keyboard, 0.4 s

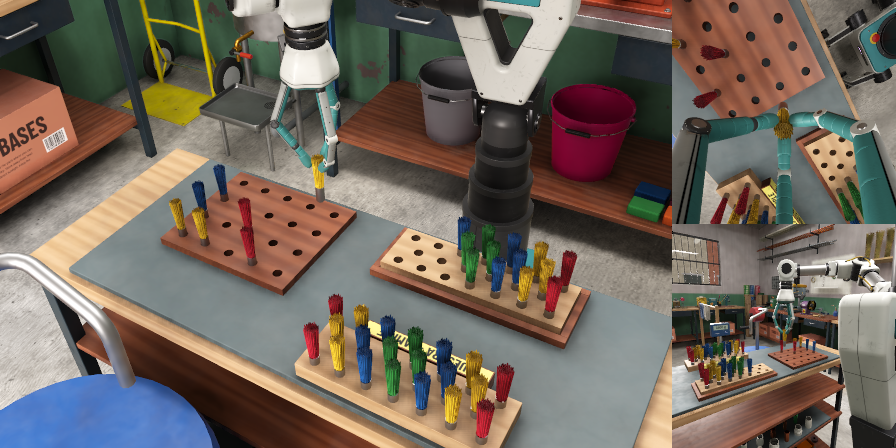R -65 625 925, 0 100 1, 100 0 -4, 14, tips 0 -13 198, 11 6 199, -12 7 199. Base. Camera 1659, -4 63 77, 100 6 0

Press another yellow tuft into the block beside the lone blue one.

> d85 f10 s22 x2
